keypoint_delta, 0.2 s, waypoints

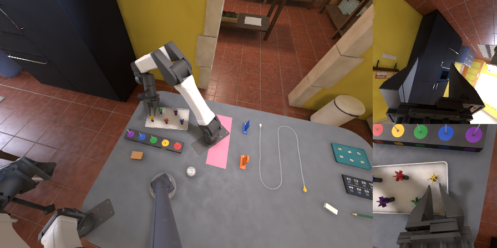R -179 599 411, 4 82 -57, -100 1 -6, 20. L -520 518 111, -26 50 83, -91 15 -38, 75. Camera 629, 0 86 51, 100 0 0

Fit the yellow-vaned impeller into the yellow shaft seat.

R499505496
